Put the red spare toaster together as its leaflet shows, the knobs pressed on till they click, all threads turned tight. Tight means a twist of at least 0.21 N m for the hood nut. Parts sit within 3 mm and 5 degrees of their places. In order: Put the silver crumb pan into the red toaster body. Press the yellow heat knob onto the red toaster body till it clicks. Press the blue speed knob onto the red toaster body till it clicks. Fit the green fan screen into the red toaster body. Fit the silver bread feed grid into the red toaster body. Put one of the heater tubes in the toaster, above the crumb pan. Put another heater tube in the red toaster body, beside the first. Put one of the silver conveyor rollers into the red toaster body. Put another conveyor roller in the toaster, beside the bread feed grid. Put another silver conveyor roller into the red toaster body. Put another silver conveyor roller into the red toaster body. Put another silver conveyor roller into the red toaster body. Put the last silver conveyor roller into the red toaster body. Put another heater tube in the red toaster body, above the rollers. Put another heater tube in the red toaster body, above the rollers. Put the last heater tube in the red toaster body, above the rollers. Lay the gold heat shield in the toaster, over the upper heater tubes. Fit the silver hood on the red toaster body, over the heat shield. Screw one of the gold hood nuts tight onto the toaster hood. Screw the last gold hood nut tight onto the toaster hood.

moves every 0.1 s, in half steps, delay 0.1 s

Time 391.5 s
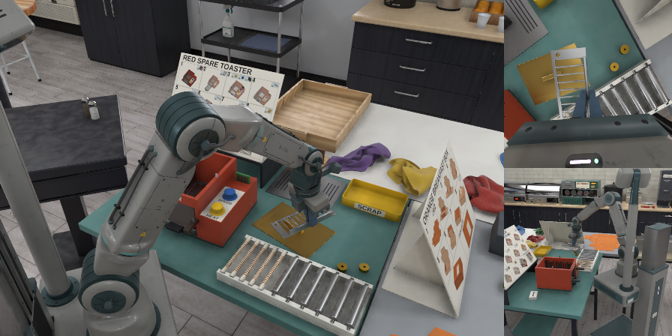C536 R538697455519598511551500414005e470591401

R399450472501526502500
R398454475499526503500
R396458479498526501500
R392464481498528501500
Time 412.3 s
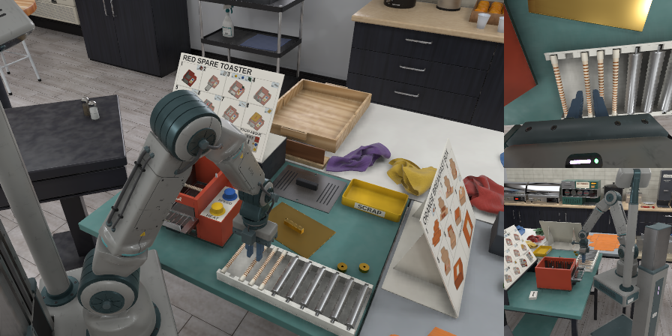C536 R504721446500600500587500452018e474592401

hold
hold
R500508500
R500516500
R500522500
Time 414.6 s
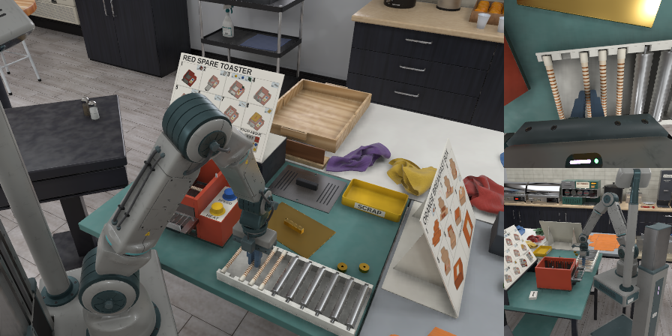C536 R504728446500600501588500452009e477595403

R496444505500494500497
R488430511500486500497
R480424521500474500497
R472428528500464500500
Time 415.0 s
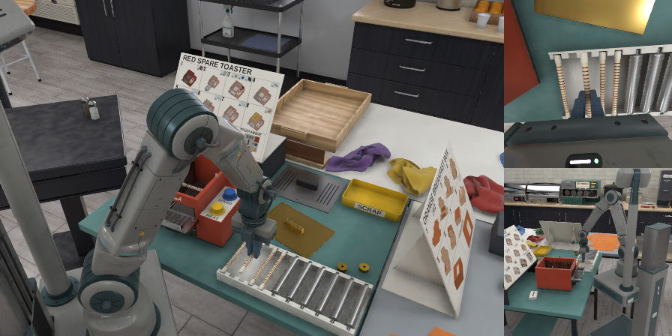C536 R503716447501600501591500458009e468589399

R469432531498460501500
R469432534498460501500
R469434534500460500500
R467438535500458500500
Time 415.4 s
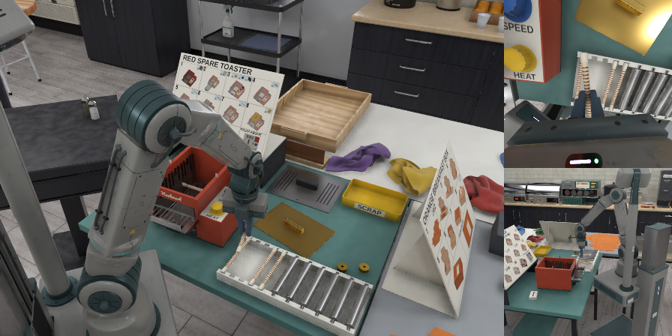C536 R496701454501600500599499484009e458585397

R465444536501458502500
R463450540501460502500
R459458542500460500500
R457464545500460500500
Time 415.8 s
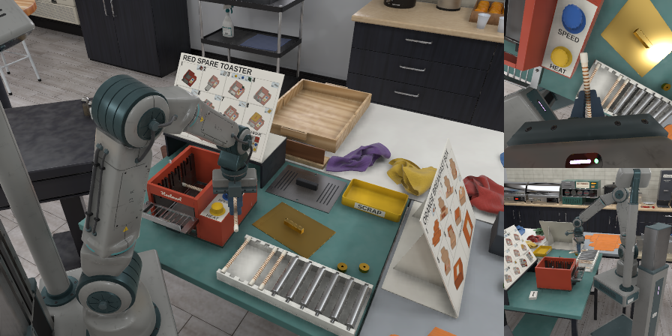C536 R489690461500600501599500513009e451583397

R454472549498458501497
R453480550498458501497
R449488552500460500500
R447494556502460499497
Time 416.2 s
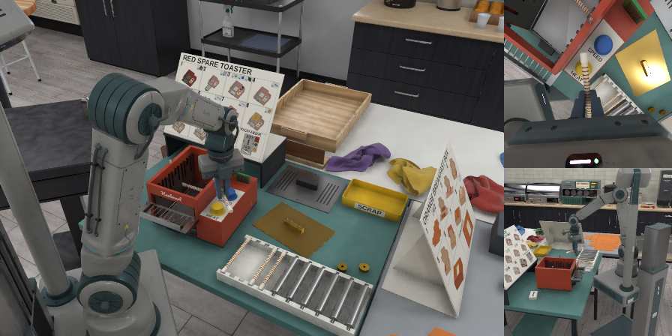C536 R480685471500600500591500541009e452584400

R445500557500460500497e537514525
R446502559500458500500
R444502560501460502500
R442502560500460500500
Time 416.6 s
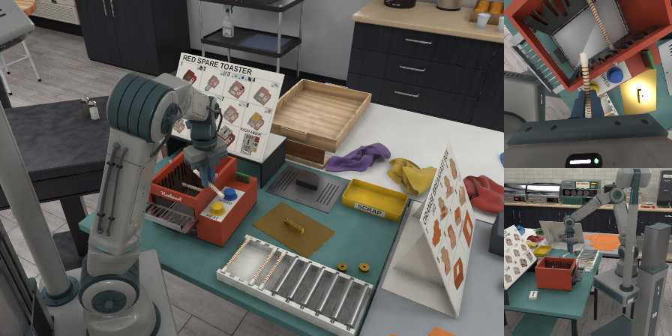C536 R468685483501600500575499566009e459587406

R444504560500460500497
R446504559500460500497
R452508553501462502500
R459514544502468499500
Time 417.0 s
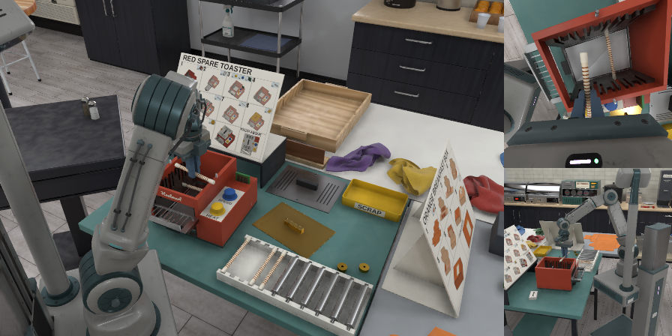C536 R457685495500600500554500584009e465592416

R475522528502480499497
R486524512500492500497
R497516502501498502497
R500506500501500502497
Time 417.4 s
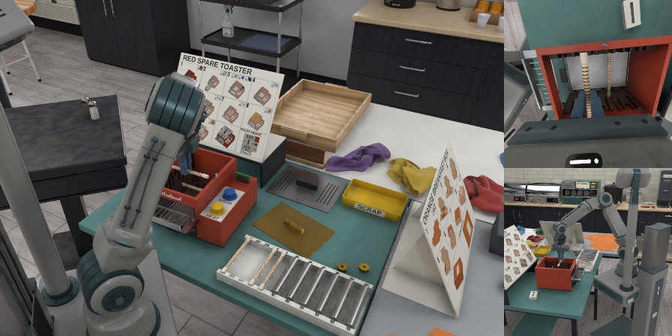C536 R452690500501600500543500590009e467594421

R499498498502500499497
R500500500500500500497
R500500500500500500497
R502500499500502500497
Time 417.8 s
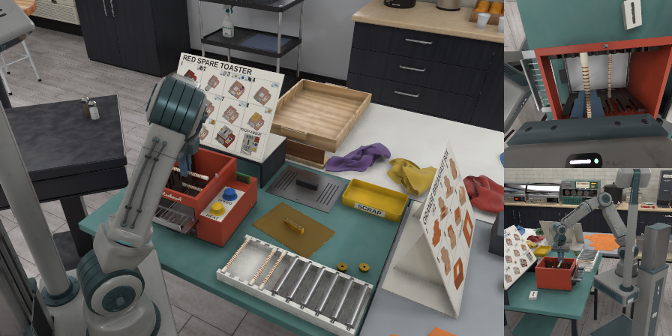C536 R452690500500600500543499590009e467594421

R500498500500502500497
R500498500500500500497
R500500500500500500497
R502504499
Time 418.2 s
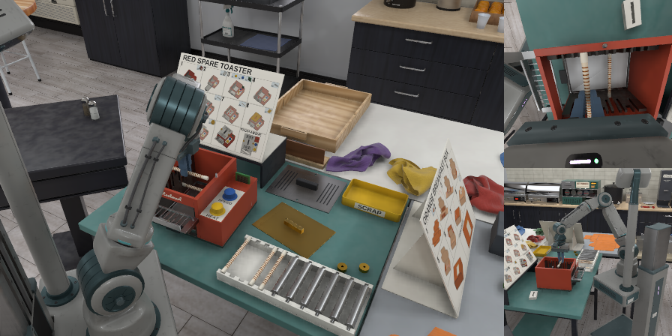C536 R452690500500600500544499590009e467594421

R502506499500500500497
R502508499500500500497
R500508500
R500508500500500500497
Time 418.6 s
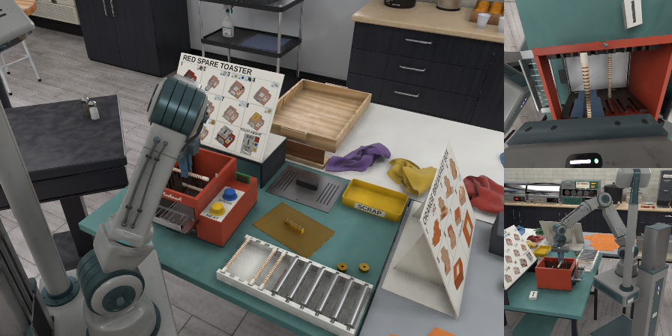C536 R452691500501600500544499590009e467595422

R500508500500500500497
R500506500500500500497
R500502500500500500497
R500500500500500500497
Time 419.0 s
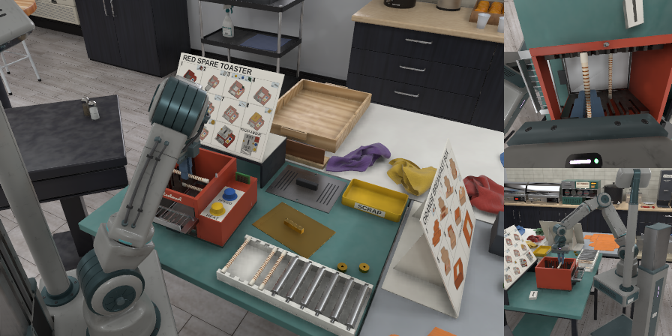C536 R452693500501600500544499590009e468595422

R500500500500500500497
R499502498500500500497
R500512500500500500497
R502526499500502500497
R500542500500500500497
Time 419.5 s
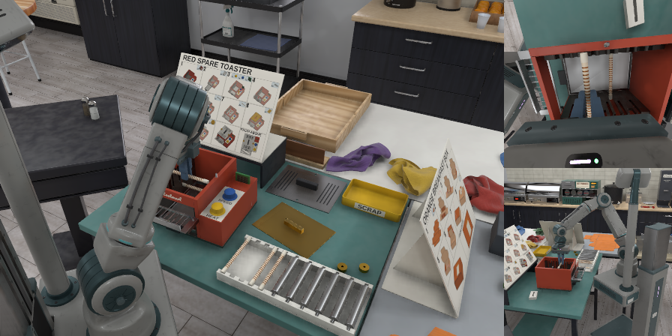C536 R452694500501600500544499590009e468596423

R499552498500500500497
R499560498
R500566500
R502570499
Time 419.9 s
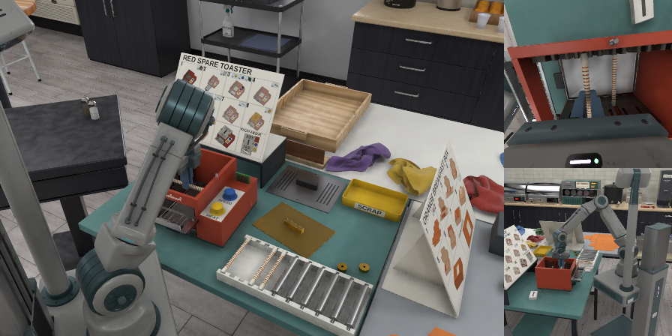C536 R452706500501600500544500590009e471600429

R502566499
R500550500
R500534500502500499510
R500516500500500500504
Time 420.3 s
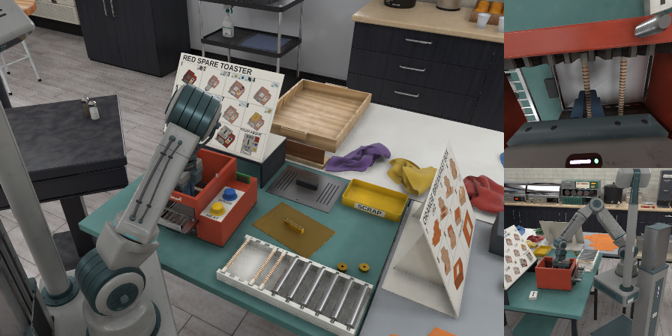C536 R452718500501600500544500590009e473604434

hold
R500500500
hold
hold
hold
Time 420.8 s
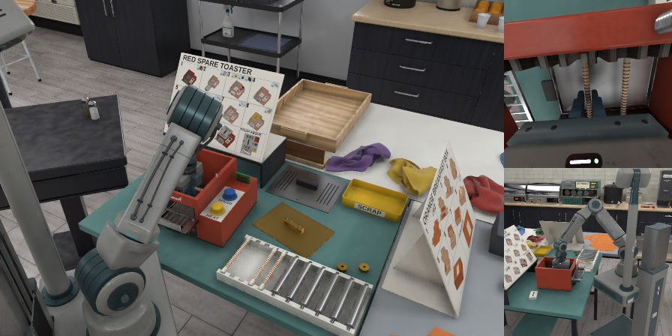C536 R452719500500600500544500590013e473605435

R500484500
R500464500
R500432500
R499410498e487466452
R499392498e484464447
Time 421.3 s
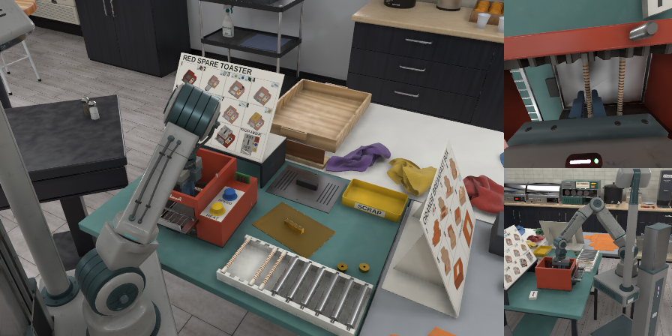C536 R452710500501600500544500590013e471600428

R502390499
R502398499500506500500
R505416497500514500500
R524442489500522500500
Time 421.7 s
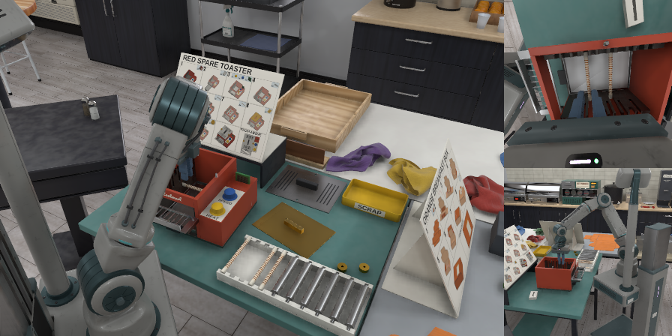C536 R453688500501600501547499588013e465593419

R547468478500528500519
R573482467500534500500
R587488459498538501500
R594490455498540501500
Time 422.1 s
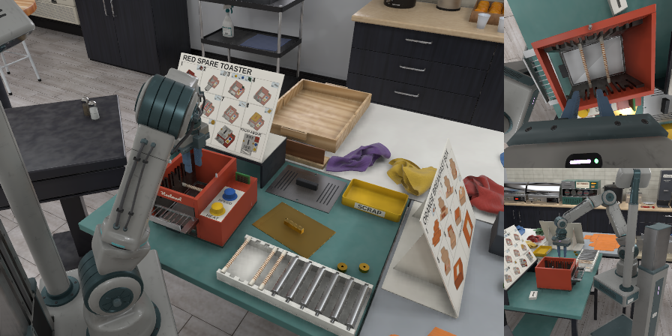C536 R463682495501600501564499577032e463590412

R593492454500540500500
R588498452500540500500
R581508449500540500500
R576520447500542500500
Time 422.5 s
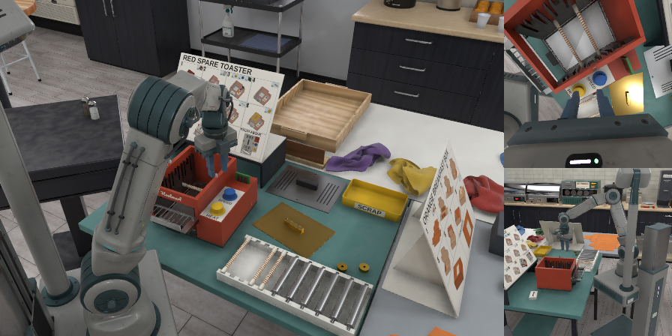C536 R482681486500600500583500556032e463588405

R571526443500542500500
R564534438500540500500
R560544436500540500500
R556552433500540500500
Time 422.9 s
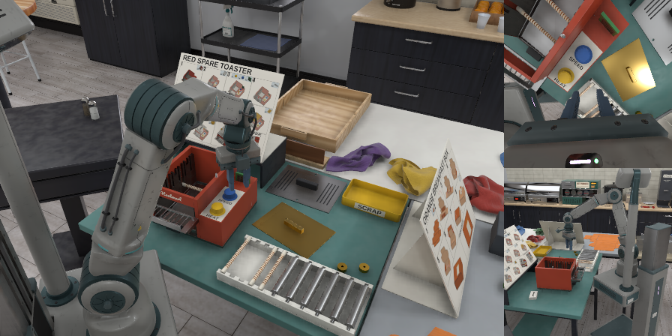C536 R496687474500600501595500530032e464588401

R553558431500540500500
R550560430500540500500e524508482
R548560431499540498500e528510484
R550560430499542498500
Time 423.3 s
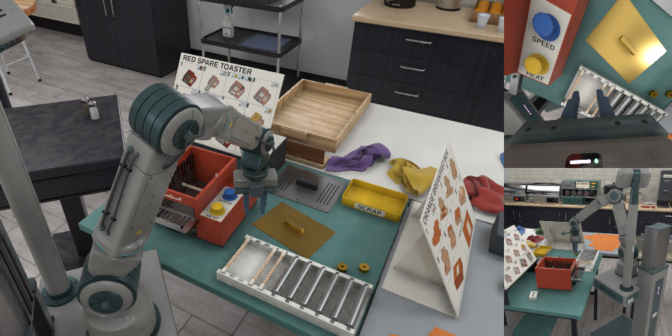C536 R508700458500600501600500498032e469589398

R550560430500542500500
R550560430500540500500
R551558432500540500500
R547554437500538500500
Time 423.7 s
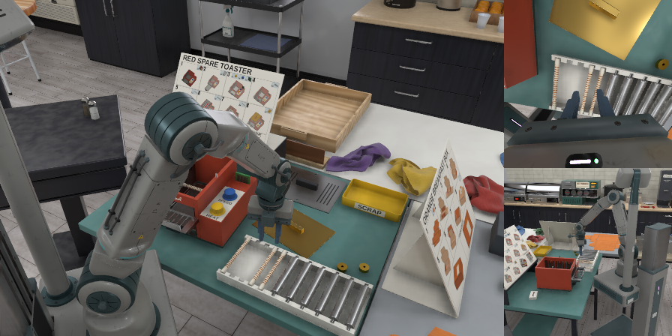C536 R517711445500600501596500473032e476593395

R541550442500534500500
R529536458499524498500
R519522473499514498500
R509510488
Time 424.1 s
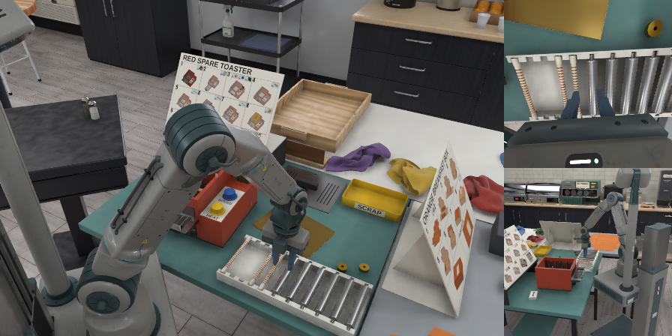C536 R524720435500600501588500453032e481596394

R504504495500502500500
hold
hold
hold
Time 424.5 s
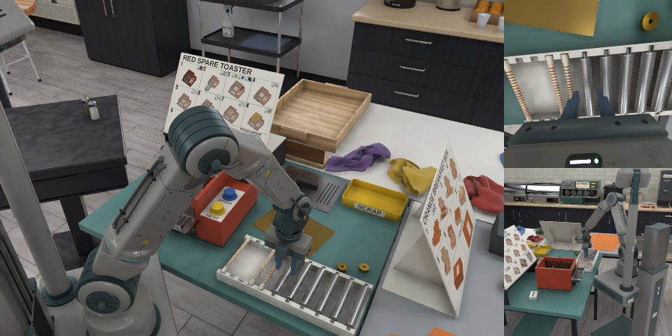C536 R525721434500600501588500452032e482596394

R500508500
R500518500
R500524500
R500526500
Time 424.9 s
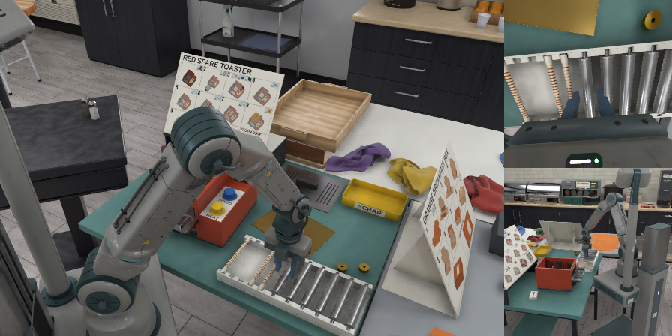C536 R525724434500600500588500452032e483597394

R500526500
R500522500
R500512500
R500504500
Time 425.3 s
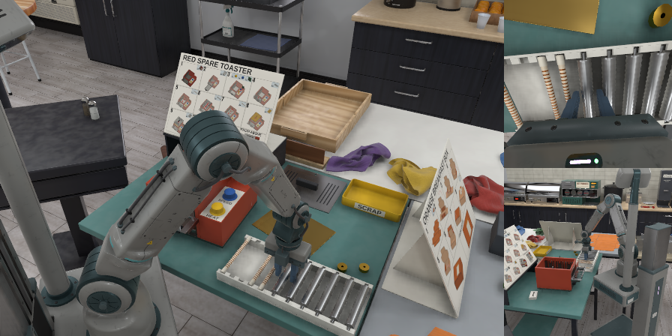C536 R525728434500600500588500452032e486599396

hold
R500500500502500499483
hold
hold
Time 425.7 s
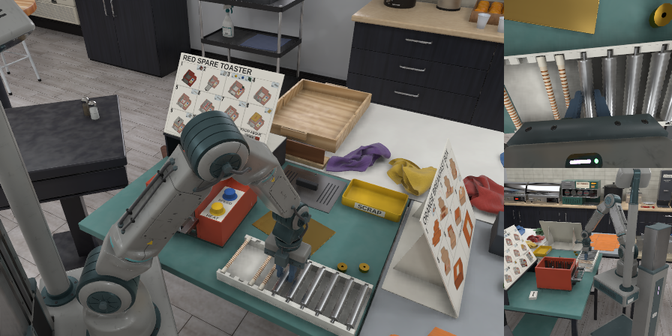C536 R525728434500600501588500452023e486599396

hold
hold
R500500500500500500490
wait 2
R500486500
R499468503
R495444515499494498500
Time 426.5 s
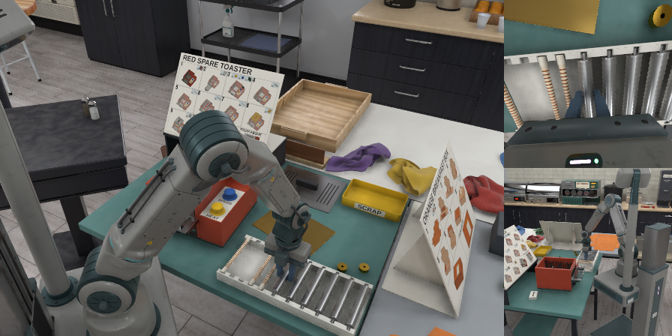C536 R525725434500600501588500452022e484598395

R487432530498486497500
R476434555498474497500
R466442574497466495500
R463448585496462493500
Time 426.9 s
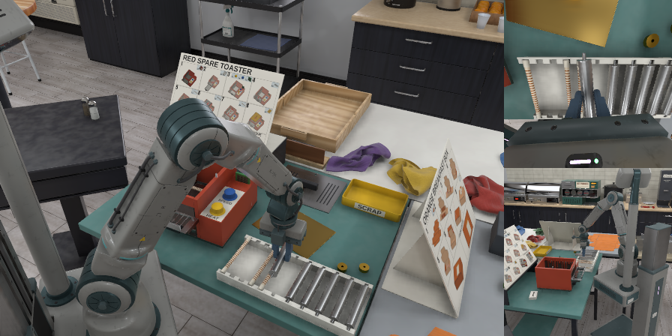C536 R521713444503600500594497466022e476593397

R463446588498460492500
R462448586499460494500
R462448586501462493500
R463448588501462493500
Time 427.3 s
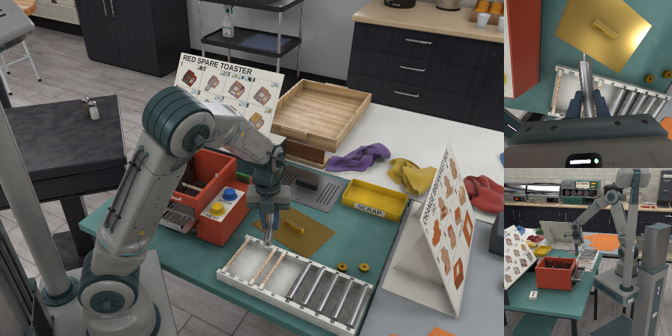C536 R513702462509600500599491493022e470590402

R463448588500460491500e490498519
R463448588501460493500
R463448588501462493500
R461448589502462492500
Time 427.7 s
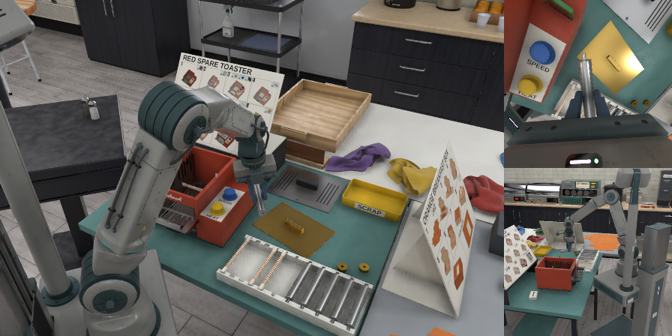C536 R506691480514599503597486521022e468590406

R461448589502460492500
R460452587503460494500
R456458585503460494500
R448468583505460493500
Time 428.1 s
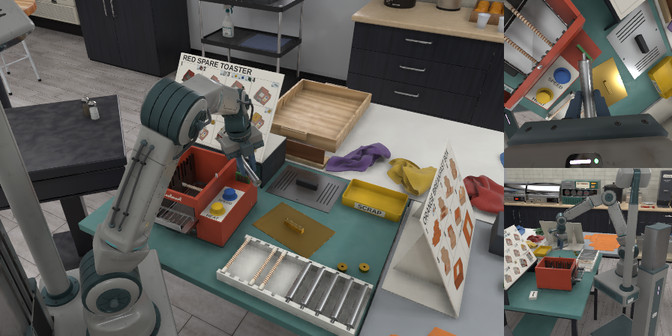C536 R497681498517598509586481547022e468592412

R440476580506462494500
R432488575506462494500
R426496572506462494500
R420506569506460494500
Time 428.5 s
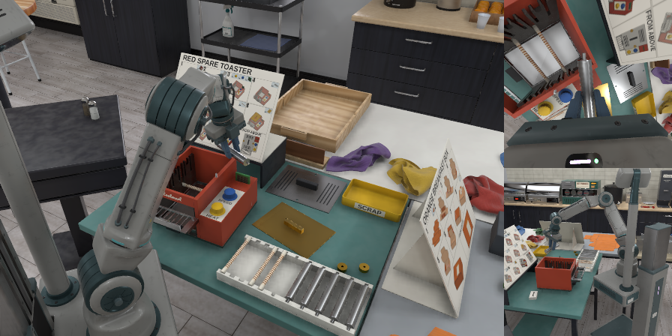C536 R484678514518597517570475567022e467594420

R415510565506460494500
R422514556507464496500
R436516546505470497500
R461532529505476497500e512520525
